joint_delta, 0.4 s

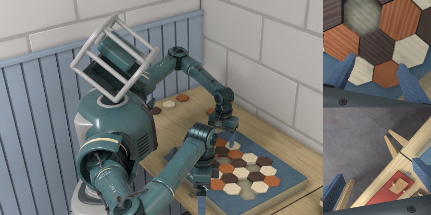R joints 117 66 -91 126 -67 102 -117, 331 -252 264, 0 0 -100, 0 100 0, 110. L joints 99 67 -108 119 88 -79 116, 388 286 84, 0 -1 -100, -90 44 0, 68. Torso joints 419. Base. Camera 373 -1259 1153, -13 85 -51, 99 12 -4

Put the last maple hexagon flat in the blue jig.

R497502498503496497500500 L511700480554465479310500 T503 B500500500
